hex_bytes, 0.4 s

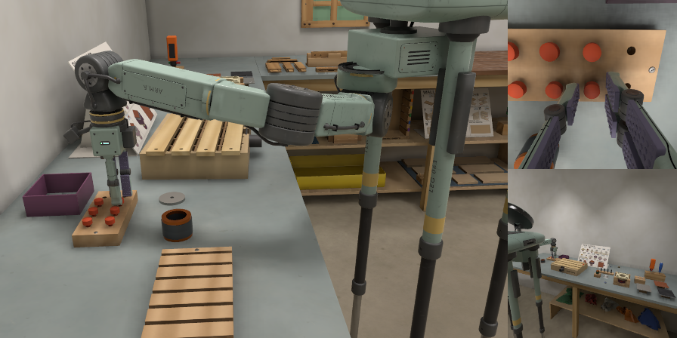R -283 399 861, 1 100 0, -6 0 100, 29. Base. Camera 455, -1 38 93, 100 1 0

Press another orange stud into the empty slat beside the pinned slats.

8018028287FE81A7FFC2A800800800
